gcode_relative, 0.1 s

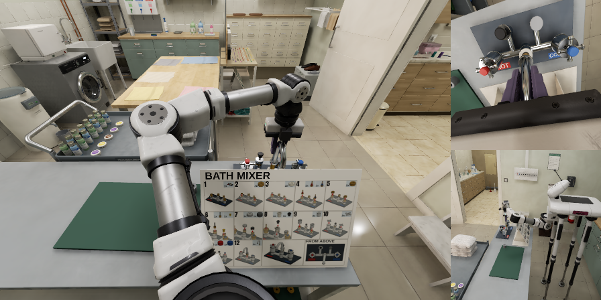R 719 -185 1050, 1 0 -100, -3 -100 0, 19. Base. Camera 254 0 1461, 75 0 -66, 0 -100 0

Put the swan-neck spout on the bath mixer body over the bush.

G91 G1 X0.0 Y0.2 Z-2.9 A0.0 B0.0 C0.0 S9.8
